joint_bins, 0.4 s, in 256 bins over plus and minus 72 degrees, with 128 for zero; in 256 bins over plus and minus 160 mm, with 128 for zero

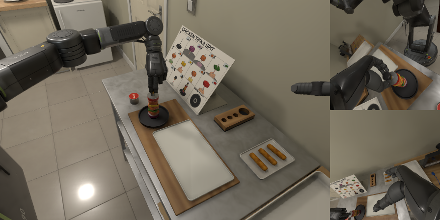R joints 91 56 -41 98 -98 90 -84, 505 -258 504, 28 77 -57, 81 -51 -29, 96, tips 15 -12 123, 21 106 124, 4 106 125, -13 107 122, -28 104 102. L joints 89 29 -87 39 123 -102 -106, 548 246 192, 1 0 -100, 49 87 0, 24, tips 16 -28 125, 24 -66 125, 6 -66 125, -10 -43 56, -22 -42 51. Torso joints 389. Camera 189 -271 675, 45 55 -70, 78 -62 2

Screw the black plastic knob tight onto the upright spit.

129 128 128 128 128 129 128 255 128 128 128 128 128 128 128 128 128 128 128 128 128 128 128 130 144 123 153 135 154 160 75 129 137 130 129 123 129 128 124 129 128 128 128 128 128 128 126
